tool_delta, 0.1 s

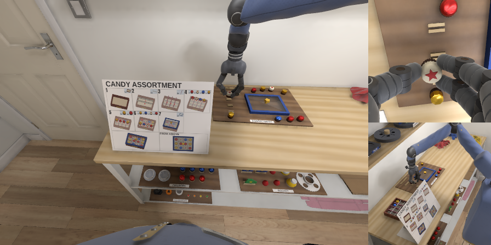R 237 456 624, 8 100 -2, 97 -9 -22, 17, tips 0 -21 176, 15 18 178, -15 19 178. Base. Camera 555, 0 75 67, 100 0 0

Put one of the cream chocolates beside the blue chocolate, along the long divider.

R498442495501500503485t500508497i500494498m500493498 B500500500
